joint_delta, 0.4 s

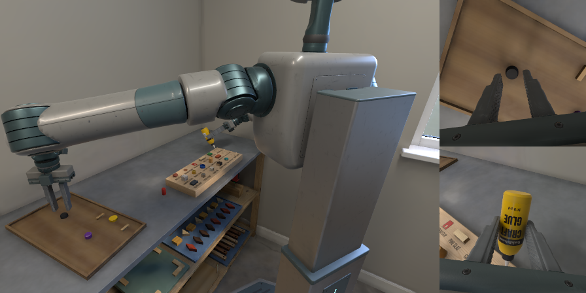R joints 56 24 -64 64 -68 47 -49, 760 -2 122, 20 85 -49, 88 -38 -28, 42. L joints 44 80 -67 73 89 -67 -26, 456 736 55, -1 0 -100, -30 -95 0, 36. Torso joints 861. Base. Camera -415 515 614, 82 -41 -40, -44 -90 2

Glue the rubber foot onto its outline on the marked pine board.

R492505501506500497496496 L482488496482503529491500
